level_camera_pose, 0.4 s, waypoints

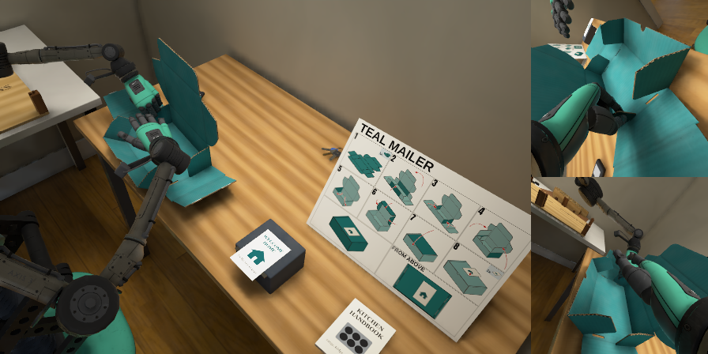R -301 722 774, -23 88 41, -44 -47 77, 30, tips 65 97 79, 24 138 103, 4 145 110, -17 134 108, -40 105 99. L -352 803 1006, 21 97 13, -56 1 83, 0, tips 15 -41 123, 17 -51 125, 6 -45 63, -10 -43 55, -22 -42 51. Base. Camera 848, 0 73 69, 100 0 0
R425680443477588541456453577030t500500500i500500500m500500500r500500500l500500500 L412701501521597513444501583000t500500500i500500500m500500500r500500500l500500500 B500500500

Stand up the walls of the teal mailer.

R425683443477588541456453577030t491507497i502505494m500508491r500511490l500517486 L412702502520597513444500583000t503467482i510544467r500501500l501500501
